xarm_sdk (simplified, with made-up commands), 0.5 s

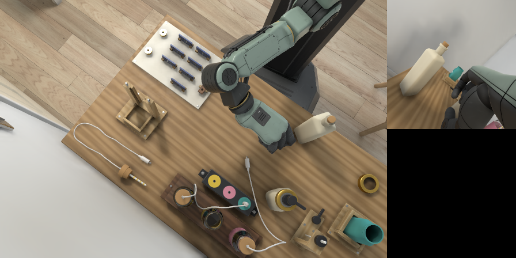R 433 54 123, 13 32 -94, 16 93 34, 12, tips 22 34 129, 23 79 130, 8 52 90, -13 49 80. Camera 669 -71 1032, -17 -9 -98, -46 89 0
arm.set_servo_cartesian([432.9, 53.8, 122.6, 160.0, 3.8, 169.0])
arm.set_gripper_position(88)
arm.move_thumb(22.2, 34.4, 128.6)
arm.move_index(23.5, 78.6, 130.2)
arm.move_middle(7.9, 52.3, 89.7)
arm.move_ring(-13.4, 48.6, 79.9)

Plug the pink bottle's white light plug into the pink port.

arm.set_servo_cartesian([466.1, 44.7, 86.5, 171.0, 10.9, 187.7])
arm.set_gripper_position(89)
arm.move_thumb(22.0, 34.3, 128.6)
arm.move_index(23.3, 79.1, 130.4)
arm.move_middle(7.9, 52.3, 90.0)
arm.move_ring(-13.4, 48.6, 80.2)
